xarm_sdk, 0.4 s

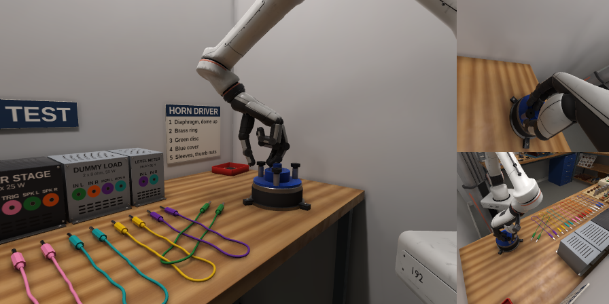R 356 -470 912, 0 2 -100, -100 -4 0, 32, tips 21 40 177, 34 93 178, 9 93 177, -14 57 92, -31 57 81. Base. Camera 422 260 1038, 4 -99 -14, -100 -4 0
arm.set_servo_cartesian([355.8, -469.6, 912.3, -179.8, 0.9, -87.5])
arm.set_gripper_position(200)
arm.move_thumb(20.9, 39.5, 176.6)
arm.move_index(33.7, 92.8, 177.7)
arm.move_middle(8.7, 93.1, 177.4)
arm.move_ring(-14.4, 57.2, 91.5)
arm.move_little(-30.9, 56.8, 80.8)
base.move(0.0, 0.0, 0.0)

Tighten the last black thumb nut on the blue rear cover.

arm.set_servo_cartesian([355.9, -469.1, 914.3, -180.0, 0.3, -37.9])
arm.set_gripper_position(199)
arm.move_thumb(20.6, 39.8, 176.2)
arm.move_index(33.7, 92.4, 177.7)
arm.move_middle(8.6, 93.7, 178.0)
arm.move_ring(-14.3, 57.3, 93.7)
arm.move_little(-30.7, 56.6, 83.5)
base.move(0.0, 0.1, 0.0)
